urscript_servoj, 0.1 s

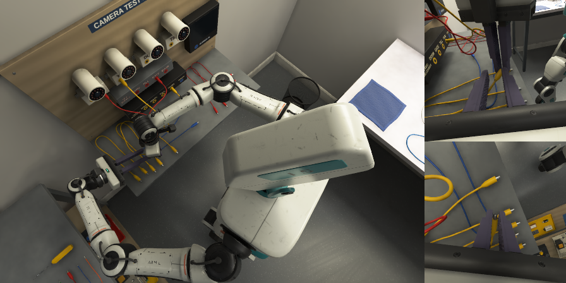R joints 88 -1 -89 69 88 -90 25, 478 60 75, -1 0 -100, -71 71 1, 13. L joints 70 37 -82 54 -30 85 -101, 512 113 104, -26 -90 -35, -96 28 0, 26. Torso joints 343. Base. Camera 149 198 1038, 16 -30 -94, -82 -57 4
servoj([1.5302, -0.0161, -1.5604, 1.2106, 1.5349, -1.5675, 0.4438]) # right
rq_move(230) # right
servoj([1.2253, 0.6511, -1.4322, 0.9506, -0.5249, 1.4799, -1.7689]) # left
rq_move(202) # left
set_torso([0.343])
set_base([0.000, 0.000, 0.0000])

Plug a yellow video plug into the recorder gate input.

servoj([1.5541, -0.0395, -1.5791, 1.1541, 1.5582, -1.5530, 0.1355]) # right
rq_move(255) # right
servoj([1.2234, 0.6521, -1.4317, 0.9700, -0.5254, 1.4629, -1.7607]) # left
set_torso([0.341])
set_base([0.000, 0.000, 0.0003])
